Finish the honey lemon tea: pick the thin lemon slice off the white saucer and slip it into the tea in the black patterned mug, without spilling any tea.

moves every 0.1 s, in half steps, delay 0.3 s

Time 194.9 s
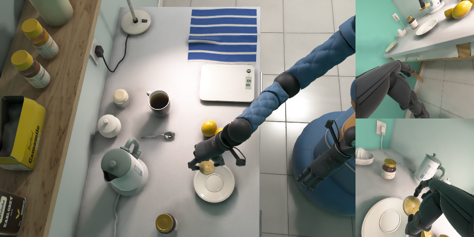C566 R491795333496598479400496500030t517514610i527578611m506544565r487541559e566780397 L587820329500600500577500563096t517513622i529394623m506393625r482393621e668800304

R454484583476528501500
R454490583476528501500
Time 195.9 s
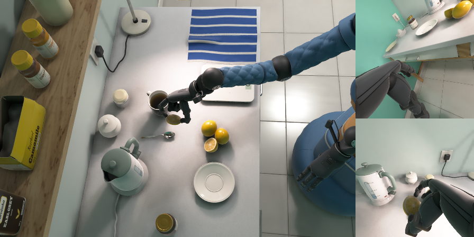C566 R465789374476580445412507548030t517514610i527578611m506544565r487542558e565783416 L587820329500600500577500563096t517513622i529394623m506393625r482393621e668800304

hold
hold
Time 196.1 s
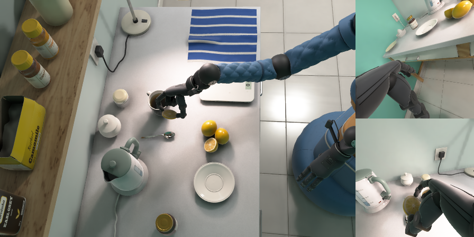C566 R462790379472577442416510553030t517514610i527578611m506544565r487542558e565783417 L587820329500600500577500563096t517513622i529394623m506393625r482393621e668800304

hold
hold
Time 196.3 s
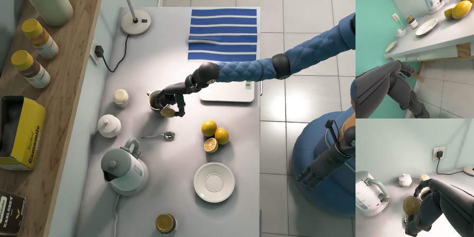C566 R460790381470575441417510555030t517514610i527578611m506544565r487542558e565783418 L587820329500600500577500563096t517513622i529394623m506393625r482393621e668800304

hold
R504494498
R503494496
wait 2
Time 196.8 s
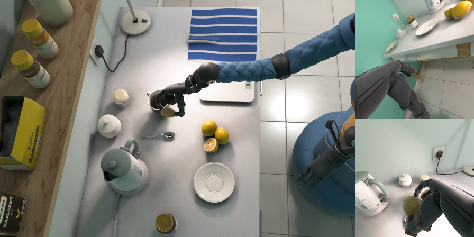C566 R461790381470576442417510555030t517514610i527578611m506544565r487542558e565783418 L587820329500600500577500563096t517513622i529394623m506393625r482393621e668800304

R503496501
R500496504
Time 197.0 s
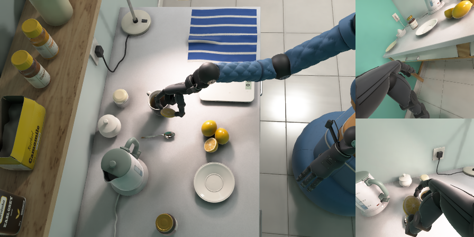C566 R461790381470576442417510555030t517514610i527578611m506544565r487542558e565783417 L587820329500600500577500563096t517513622i529394623m506393625r482393621e668800304

R490496521
R480496541
R469498560
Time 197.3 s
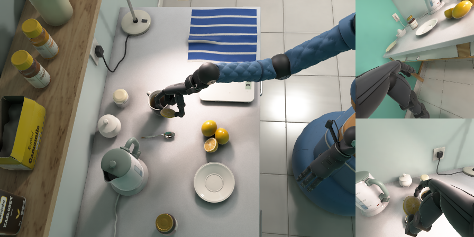C566 R460790381470576442417510555030t517514610i527578611m506544565r487542558e564783417 L587820329500600500577500563096t517513622i529394623m506393625r482393621e668800304

R463502565
R467512559
